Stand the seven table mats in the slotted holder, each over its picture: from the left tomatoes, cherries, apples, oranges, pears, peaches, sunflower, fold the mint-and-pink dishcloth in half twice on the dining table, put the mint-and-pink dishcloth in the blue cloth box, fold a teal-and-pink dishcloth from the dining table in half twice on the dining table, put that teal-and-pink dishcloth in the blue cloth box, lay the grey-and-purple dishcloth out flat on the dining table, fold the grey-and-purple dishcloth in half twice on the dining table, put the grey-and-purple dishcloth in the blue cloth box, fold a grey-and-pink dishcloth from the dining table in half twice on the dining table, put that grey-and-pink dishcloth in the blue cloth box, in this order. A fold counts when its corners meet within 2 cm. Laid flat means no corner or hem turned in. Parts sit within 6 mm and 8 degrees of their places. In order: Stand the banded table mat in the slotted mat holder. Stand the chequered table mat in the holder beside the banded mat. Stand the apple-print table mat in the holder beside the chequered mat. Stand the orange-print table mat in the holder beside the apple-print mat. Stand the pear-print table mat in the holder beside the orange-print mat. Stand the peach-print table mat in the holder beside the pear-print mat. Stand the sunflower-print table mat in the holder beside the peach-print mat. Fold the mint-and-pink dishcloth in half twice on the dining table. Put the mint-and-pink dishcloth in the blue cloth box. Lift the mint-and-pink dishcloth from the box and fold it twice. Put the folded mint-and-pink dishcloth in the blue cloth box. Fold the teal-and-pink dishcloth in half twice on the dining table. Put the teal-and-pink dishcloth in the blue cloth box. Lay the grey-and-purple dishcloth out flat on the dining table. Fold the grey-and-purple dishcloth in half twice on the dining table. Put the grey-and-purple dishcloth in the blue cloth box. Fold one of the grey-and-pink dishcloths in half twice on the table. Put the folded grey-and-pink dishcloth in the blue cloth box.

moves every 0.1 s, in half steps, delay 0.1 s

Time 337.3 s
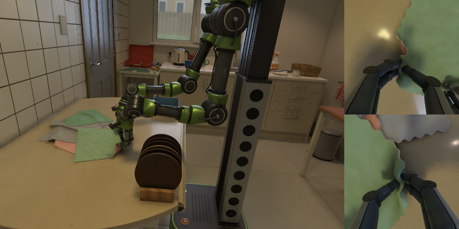C521 R438636527500600500552500586000t500490646i512506647m488505647e528575571 L450628478493599508432489573000t500507643i512492645m488492645e551581472

R510456501500504500500 L508474503498500498500
R512448501500506500500 L509468505
R514444504t500523488 L509464505498502498500
R517442506500506500500 L511462509
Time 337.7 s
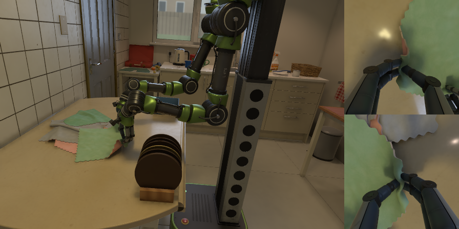C521 R439627528500600500554500584000t500490646i512506647m488506647e530575572 L451622478494600507432491573000t500507643i512492645m488492645e552581472

R519442508500506500500 L513458512
R524440515500508500500 L518452518498500498500
R530436520500508500500 L521446523
R535438526500508500500 L525444529498502498500
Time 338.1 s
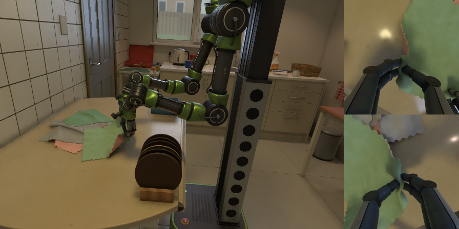C521 R444616530499600500558500581000t500490646i512506647m488506647e534577573 L454614481495600506432492573000t500507643i512492645m488492645e552581472

R539440531500508498500 L526442533498502498500
R540442535500508498500 L526444533
R542444535500508498500 L524446533498500498500
R542444535500508500500 L524448533498500498500
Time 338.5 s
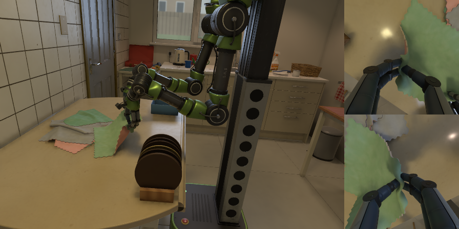C521 R449608535500600500561500579000t500490646i512506647m488506647e539578575 L458606486496600505433493574000t500507643i512492645m488492645e553581473

R542446535500508500500 L524448533498502498500
R542446537500508500500 L526446533498502498500
R542446537500508498500 L526446533
R542444535500508498500 L524446533498500498500
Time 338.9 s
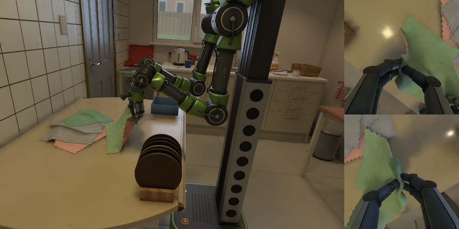C521 R456599541500600499565501576000t500490646i512505647m488506647e543579577 L462597492497600504433495574000t500507643i512492645m488492645e552581473

R542444535500508498500 L524448533498500498500
R542446535502508500500 L524448531
R542446535502508500500 L526448533498502498500
R542444535502508500500 L524446533498502498500
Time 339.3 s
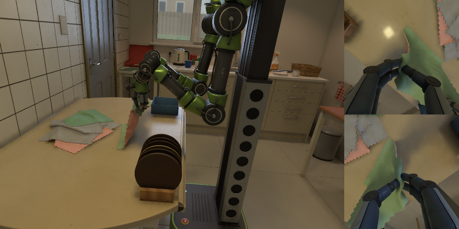C521 R463589547499600500569500573000t500491646i512505647m488505647e546580579 L466588497498600503434496575000t500507643i512492645m488492645e550581473

R542444535500508498500 L526446533
R542444535500508498500 L526448533498500498500
R542446535500508498500 L524448531498500498500
R540448533500506500500 L522450531498500498500
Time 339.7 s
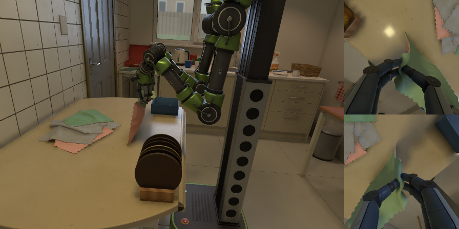C521 R470580553500600500572500569000t500491646i512505647m488505647e547580580 L470579503499600501434498575000t500507643i512492645m488492645e545581474

R537452531500506500500 L521454529498502498500
R531460526500506500500 L519460524
R526468521 L516468518
R518476514 L512476514
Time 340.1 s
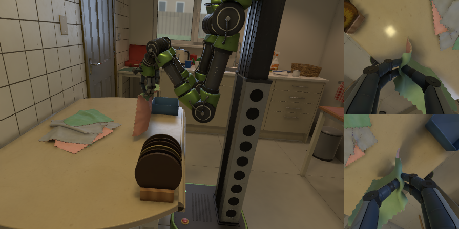C521 R476573558500600499575501567000t500491646i512505647m488505647e547580580 L473572508499600501435499576000t500507643i512492645m488492645e540580477

R513484510 L509486509498500498500
R507490505502502498500 L505492505
hold
hold
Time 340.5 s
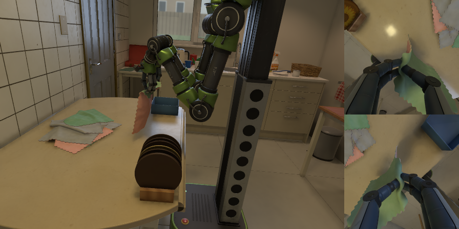C521 R477570559500600500575500566000t500491646i512505647m488505647e546580580 L474570509500600500435500576000t500507643i512492645m488492645e539580478

R502500500500500500500
hold
hold
B499500500
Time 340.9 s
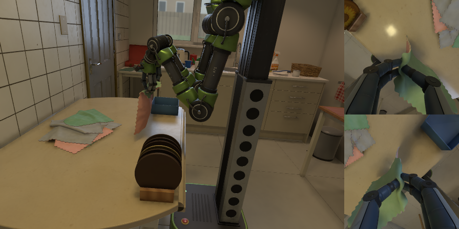C521 R477571559500600500575500566000t500491646i512505647m488505647e546580580 L474570509500600500435500576000t500507643i512492645m488492645e539580478

B490500500
B476500500
B463500500
B461500500
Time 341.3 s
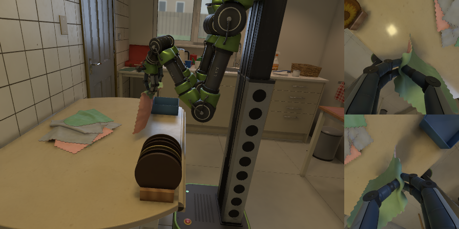C521 R484571559501600500575499566000t500491646i512505647m488505647e555580580 L481571508501600500435501576000t500507643i512492645m488492645e547580477

B470500500
R498500500
hold
L478508501500500498500
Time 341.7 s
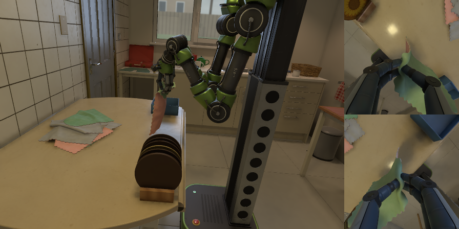C521 R495570558499600500575500566000t500491646i512505647m488505647e562580579 L492570507499600500435500576000t500507643i512492645m488492645e555580476

hold
hold
hold
hold
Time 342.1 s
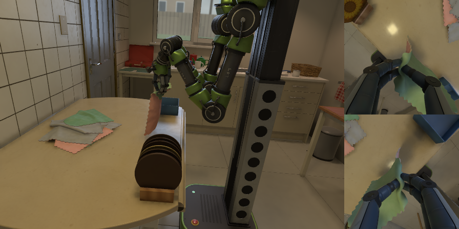C521 R494570558500600500575500566000t500491646i512505647m488505647e562580579 L490570508500600500435500576000t500507643i512492645m488492645e555580476

hold
hold
hold
hold
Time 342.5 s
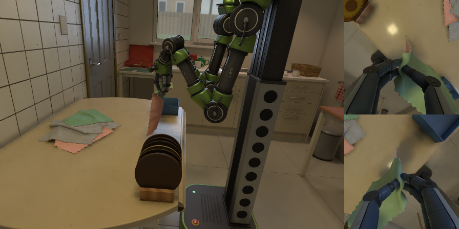C521 R493571558500600500575500566000t500491646i512505647m488505647e562580579 L489571508500600500435500576000t500507643i512492645m488492645e555580476

hold
hold
hold
hold
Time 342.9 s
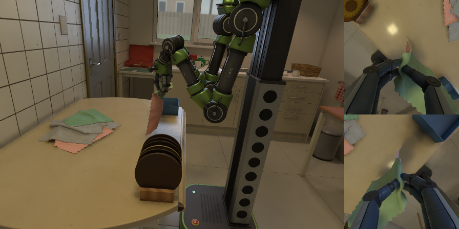C521 R493570558500600500575500566000t500491646i512505647m488505647e562580579 L490570508500600500435500576000t500507643i512492645m488492645e555580476

hold
hold
hold
hold
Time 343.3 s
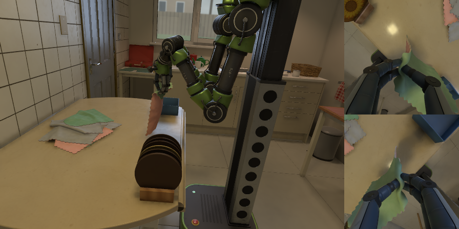C521 R493571558500600500575500566000t500491646i512505647m488505647e562580579 L490570508500600500435500576000t500507643i512492645m488492645e555580476

hold
hold
hold
hold
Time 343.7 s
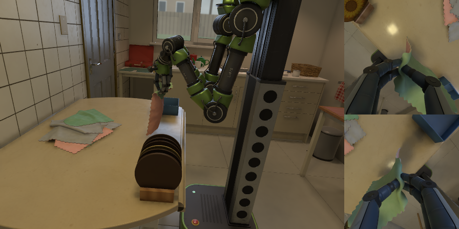C521 R493571558500600500575500566000t500491646i512505647m488505647e562580579 L490570508500600500435500576000t500507643i512492645m488492645e555580476

hold
hold
hold
hold
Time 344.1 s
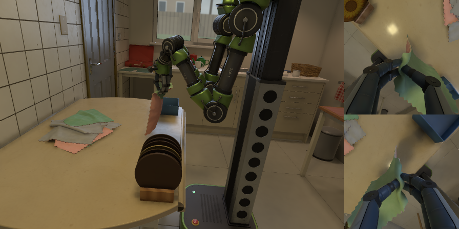C521 R493570558500600500575500566000t500491646i512505647m488505647e562580579 L490570508500600500435500576000t500507643i512492645m488492645e555580476

hold
hold
hold
R498502500 L498502500
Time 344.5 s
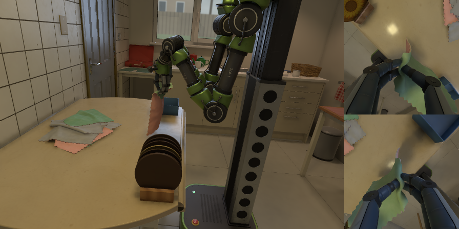C521 R493571558500600500575500566000t500491646i512505647m488505647e562580579 L490570508500600500435500576000t500507643i512492645m488492645e555580476

R492506499 L492506501
R482514500 L482514502
R474520501 L473520503
R466528502 L466528502
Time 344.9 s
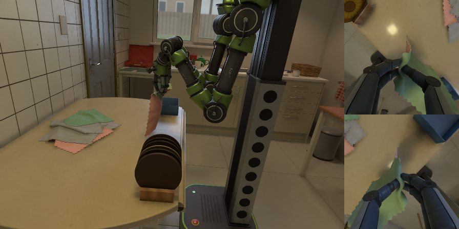C521 R490573558500600500575500566000t500491646i512505647m488505647e561580579 L487572508500600500435500576000t500507643i512492645m488492645e554580476

R460530501 L460532501
R454532500 L455534503
R452534500 L451534504
R449534502500500502500 L449534504
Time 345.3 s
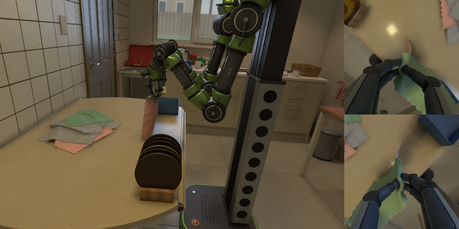C521 R481579558501600500575499566000t500491646i512505647m488505647e559579579 L478579509500600500435500576000t500507643i512492645m488492645e553579476

R449534502 L447532504
R447534504 L449532502
R447534504 L449532502
R447532504 L447534504
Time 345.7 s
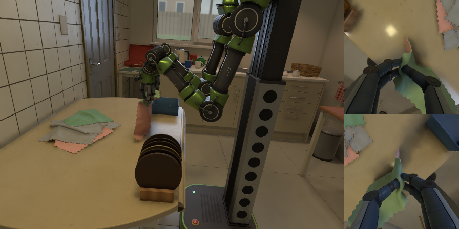C521 R473584559500600500575500566000t500491646i512505647m488505647e556579579 L470584509501600500435500576000t500507643i512492645m488492645e549579477

R447532504 L447534504
R447532504 L447534504
R447532502 L447532504
R449534502 L447532504
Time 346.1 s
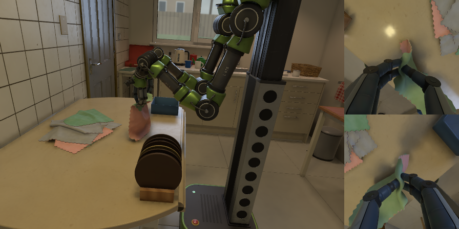C521 R464590560500600500575500566000t500491646i512505647m488505647e551577579 L460590510501600500435500576000t500507643i512492645m488492645e544577478

R449534504 L447532504
R451534504 L451534502
R451532504 L451534502
R453532502 L455534503
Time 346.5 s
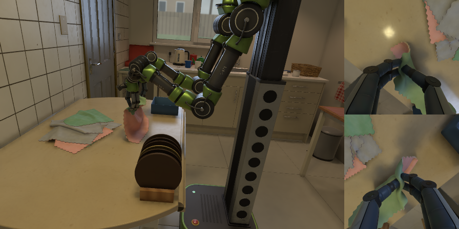C521 R455596560500600500575500566000t500491646i512505647m488505647e546576579 L451596510501600500435500576000t500507643i512492645m488492645e539576479

R457532503 L457532503
R460532501 L459532503
R462534501 L462532501
R462534501 L462534501
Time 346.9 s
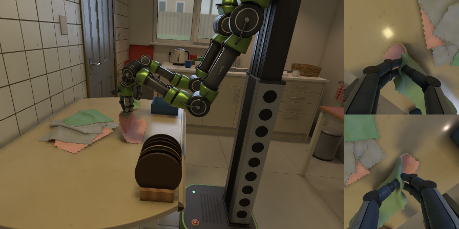C521 R447602561500600500575500566000t500491646i512505647m488505647e542574579 L444602511501600500435500576000t500507643i512492645m488492645e535574479

R463534504 L464534502
R461534503 L461534503
R461534503 L463534504
R466532502 L466532502
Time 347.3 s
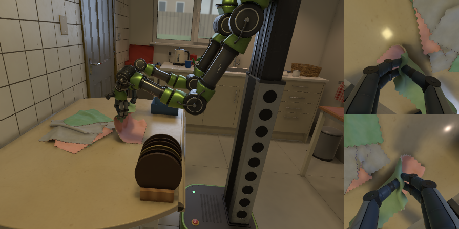C521 R440609561500600500575500566000t500491646i512505647m488505647e537572579 L437609511501600500435500576000t500507643i512492645m488492645e530572480

R469526502 L469528502
R480520502 L478520501
R488512501 L486512500
R494506501
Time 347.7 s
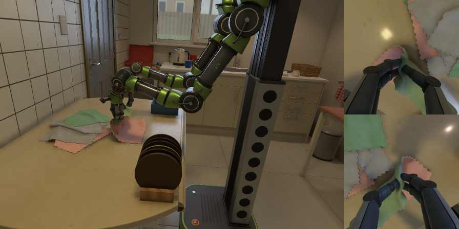C521 R435613562500600500575500566000t500491646i512505647m488505647e534571579 L432613512500600500435500576000t500507643i512492645m488492645e527571480

hold
L502500500
hold
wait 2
R502498498
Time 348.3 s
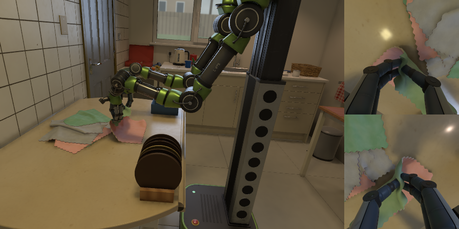C521 R435613562500600500575500566000t500491646i512505647m488505647e534571579 L431613512500600500435500576000t500507643i512492645m488492645e527571481

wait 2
R502498498
hold
R502494498 L504496500
R504490498 L506490499500498500500
R508480499500502500500 L508480499
R514468500500504500500 L514468500500496500500
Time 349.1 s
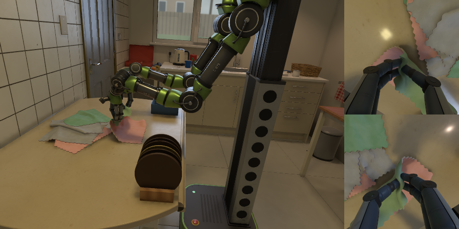C521 R435612561500600500575500566000t500491646i512505647m488505647e534571579 L432612512500600500434500575000t500507643i512492645m488492645e527571480

R520452498 L518452500
R526440499500506500500 L524440499500494500500
R529430497500506500500 L529428497500494500500
R531424498500508500500 L531424498500492500500
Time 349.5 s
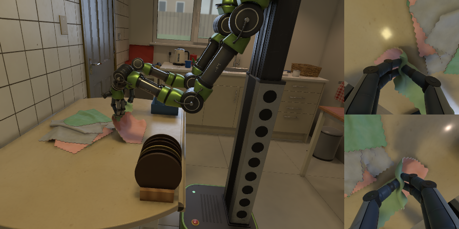C521 R439603561500600500577500563000t500491646i512505647m488505647e536572578 L435603511500600500432500573000t500507643i512492645m488492645e529571480

R532422498500508500500 L534422498500492500500
R537424496 L536424498500492500500
R543428497500506498500 L543428497500492500500
R549432496500508498500 L549432496500494500500
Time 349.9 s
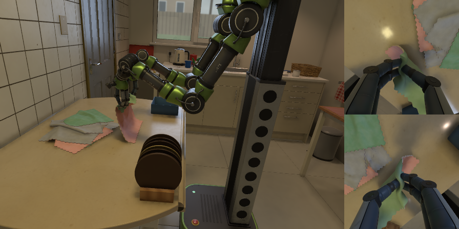C521 R445590561499600500580501560000t500491646i512505647m488505647e537572578 L441590511499600500429499570000t500507643i512492645m488492645e530572481

R557436497500508498500 L555438495500492498500
R563442496500508500500 L561442495498492498500
R567448496500508500500 L567448496498492498500
R571454497500508500500 L571452497500492500500
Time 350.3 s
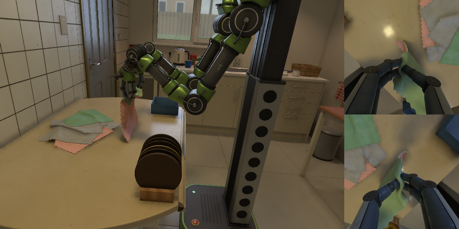C521 R455580560499600500583501556000t500491646i512505647m488505647e540574577 L451580510500600500425500567000t500507643i512492645m488492645e533573481

R573458497500508498500 L573458495500494500500
R575462495500506498500 L575464495500494500500
R575470495500506498500 L575470495500494498500
R573478495 L575478495
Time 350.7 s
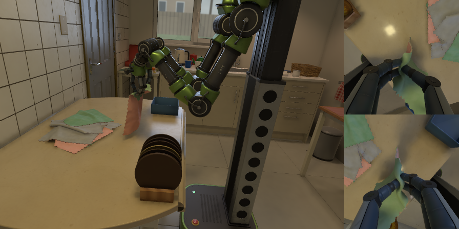C521 R467573559499600500585501553000t500491646i512505647m488505647e546576577 L464573509499600500423499564000t500507643i512492645m488492645e539576480

R573488495500504500500 L573486495500496498500
R573494495 L573496495
R573500495 L573500495
R571502497500502498500 L573502497
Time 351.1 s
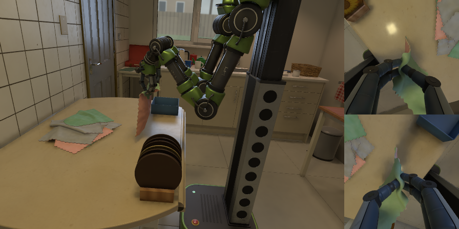C521 R479572558499600500586501551000t500491646i512505647m488505647e554578578 L476572509499600501422499562000t500507643i512492645m488492645e547578479

R567504496 L567502496498498500500
R557502497 L557504497
R545502497 L545502497
R531500498 L531502498
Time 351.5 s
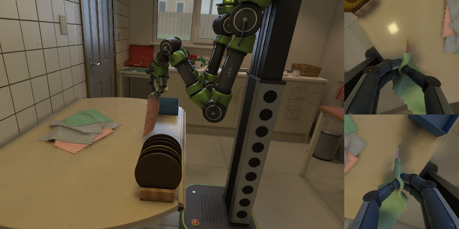C521 R489572558500600500586500550000t500491646i512505647m488505647e562580579 L486573508499600500421500562000t500507643i512492645m488492645e555580477

R520502498 L518500498
hold
hold
hold
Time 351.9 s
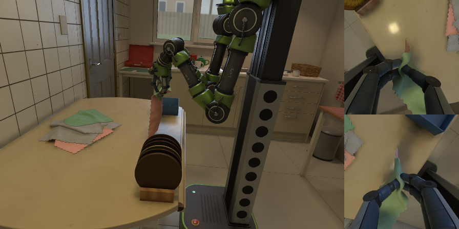C521 R492573557500600500586500550000t500491646i512505647m488505647e564580579 L488573508500600500421500562000t500507643i512492645m488492645e557580476

hold
hold
L502500498
hold
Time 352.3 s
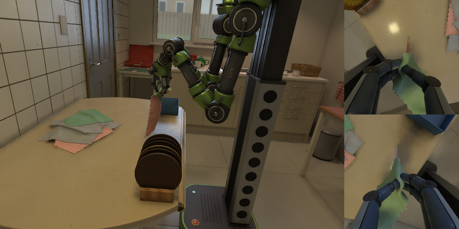C521 R492573557500600500586500550000t500491646i512505647m488505647e564580579 L488573508500600500421500562000t500507643i512492645m488492645e557580476

hold
hold
hold
hold
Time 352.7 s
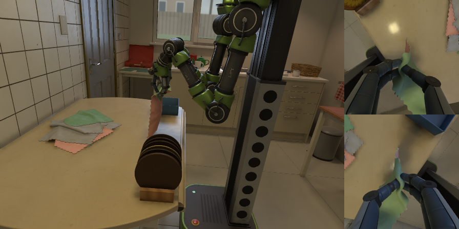C521 R492573557500600500586500550000t500491646i512505647m488505647e564580579 L488573508500600500421500562000t500507643i512492645m488492645e557580476

R500502500 L502502500
R498506500 L498506500
R494514501 L494516499
R490522501 L488522501
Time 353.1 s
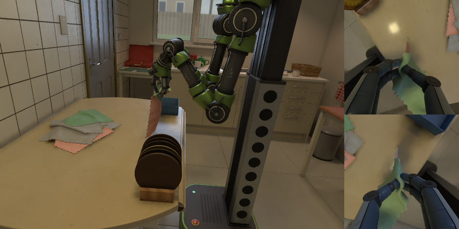C521 R491574558500600500586500550000t500491646i512505647m488505647e565580579 L488574508500600500421500562000t500507643i512492645m488492645e558580476

R478528501 L478528501
R466530502500502502500 L468528502
R453526502 L453526502
R443520503 L443520503502498500500
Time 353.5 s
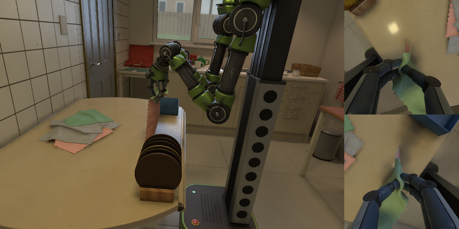C521 R486579558500600500587500550000t500491646i512505647m488505647e564580579 L482579508500600500421500562000t500507643i512492645m488492645e557580476

R439516505 L439518505
R437514504 L437516504
R437516502 L437516504
R437514502 L437514504
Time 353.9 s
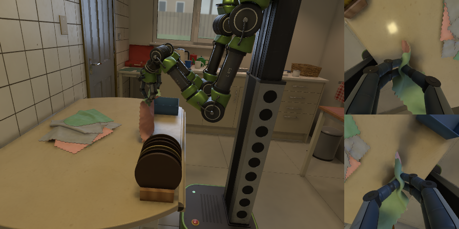C521 R475582559500600500587500550000t500491646i512505647m488505647e557579578 L471582509500600500421500561000t500507643i512492645m488492645e550579477

R437514504500502500500 L437514502500498502500
R439514505 L439514503
R443514503 L443514503
R449512502 L449512504
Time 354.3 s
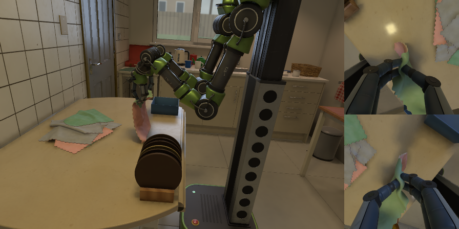C521 R464585559501600500587500549000t500491646i512505647m488505647e550577578 L460585510500600500420500560000t500507643i512492645m488492645e543577479

R463508504 L463508504
R475504503 L476504501
R490502501500502502500
hold
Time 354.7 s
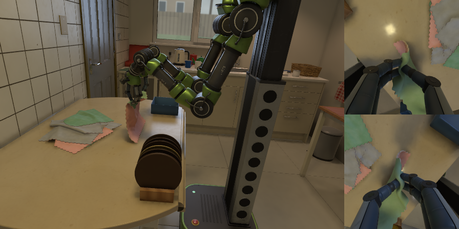C521 R458586560500600500587500549000t500491646i512505647m488505647e546576578 L455586510500600500420500560000t500507643i512492645m488492645e540576480

hold
hold
hold
hold
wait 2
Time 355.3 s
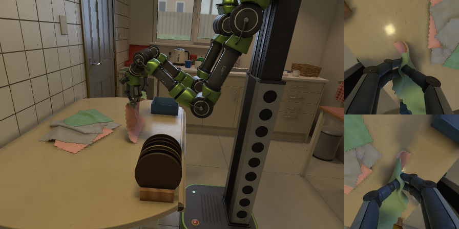C521 R458586560500600500588500548000t500491646i512505647m488505647e546576578 L455586510500600500420500560000t500507643i512492645m488492645e540576480

hold
R502504500 L500504500
R500510500500498500500 L498510500
R496524502500496500500 L496524500500502500500
R494536501500494500500 L494536501500504500500
R494548501500494500500 L494548501500506500500
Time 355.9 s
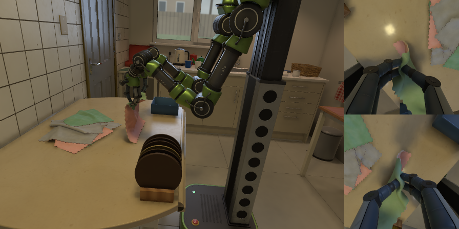C521 R457590560500600500587500550000t500491646i512505647m488505647e547576578 L454590510500600500421500561000t500507643i512492645m488492645e541576479

R492554499500494500500 L492554501500508500500
R494560499500492500500 L494560499500508500500
R496562500500492502500 L496562500500508502500
R498562500500492502500 L498562500500508502500
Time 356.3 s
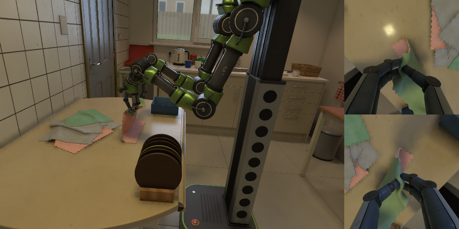C521 R455601560500600500584500554000t500491646i512505647m488505647e550577578 L452601510500600500424500565000t500507643i512492645m488492645e543577478

R500560500500492502500 L500560500500508502500
R502556500500492500500 L502556500500508500500
R502548500500492500500 L502550500500508500500
R502536500 L502536500
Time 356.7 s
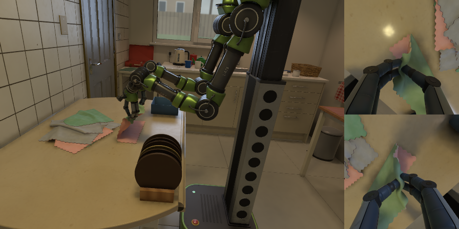C521 R455610560500600500582500558000t500491646i512505647m488505647e552578579 L452610510500600500427500568000t500507643i512492645m488492645e545578478

R502524500 L502524500
R502512500500498502500 L502512500
hold
hold
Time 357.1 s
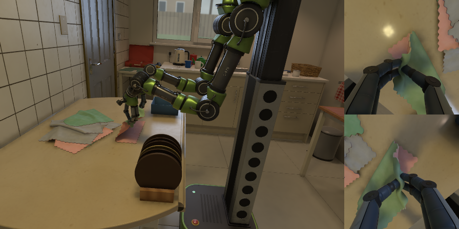C521 R455613560500600500581500559000t500491646i512505647m488505647e553578579 L452613510500600500428500569000t500507643i512492645m488492645e546578477

hold
R498500502 L498500500500502500500
R492502503 L492502501
R481506504 L481504504
R471508507500498500500 L471508507500502500500
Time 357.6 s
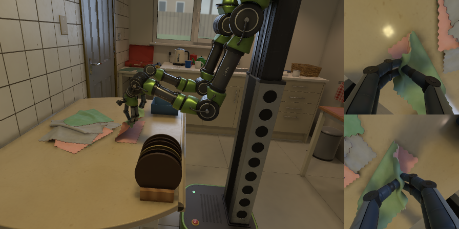C521 R454614560500600500581500559000t500491646i512505647m488505647e552578579 L451614510500600500428500570000t500507643i512492645m488492645e545578478

R461512509500496500500 L461512509
R454514511 L454514511500504502500
R454520511500496500500 L454520511500506502500
R459524507500494502500 L461524509
